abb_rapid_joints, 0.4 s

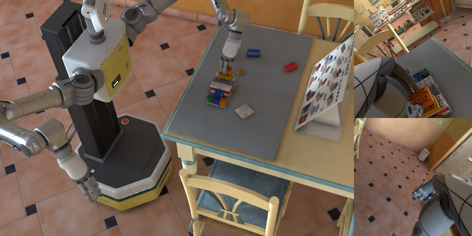R joints 82 134 -70 101 -76 70 -165, 371 -621 284, 0 0 -100, 90 -43 0, 104, tips 9 -10 133, 25 112 135, 7 113 135, -11 113 131. L joints 85 78 -72 112 129 -61 -40, 561 224 124, -6 -2 -100, -8 100 -2, 26, tips 15 -29 134, 25 -70 136, 7 -72 135, -11 -47 61. Torso joints 555. Base. Camera 1070 -1174 1608, -31 55 -78, 91 41 -7
T_ROB_R: MoveAbsJ [82.3,134.3,-69.8,100.5,-75.9,70.4,-165.2], vmax, fine, tool0;
T_ROB_R: g_MoveTo 103.7;
T_ROB_R: Set_thumb [8.8,-9.9,133.1];
T_ROB_R: Set_index [24.9,112.3,134.9];
T_ROB_R: Set_middle [6.5,112.7,135.3];
T_ROB_R: Set_ring [-11.4,113.1,131.3];
T_ROB_L: MoveAbsJ [84.9,78.3,-72.3,111.5,129.5,-60.7,-39.6], vmax, fine, tool0;
T_ROB_L: g_MoveTo 25.6;
T_ROB_L: Set_thumb [15.1,-29.2,134.0];
T_ROB_L: Set_index [25.5,-70.3,135.7];
T_ROB_L: Set_middle [7.3,-71.6,134.6];
T_ROB_L: Set_ring [-10.6,-46.5,60.5];
Set_torso [554.8];
Set_base [0.0,0.0,0.0];

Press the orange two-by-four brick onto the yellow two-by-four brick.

T_ROB_L: MoveAbsJ [84.1,78.3,-72.3,111.4,129.5,-60.1,-39.7], vmax, fine, tool0;
T_ROB_L: g_MoveTo 11.0;
T_ROB_L: Set_thumb [18.1,-60.1,123.0];
T_ROB_L: Set_index [24.1,-53.3,130.6];
T_ROB_L: Set_middle [6.4,-58.7,129.3];
T_ROB_L: Set_ring [-10.6,-46.6,60.5];
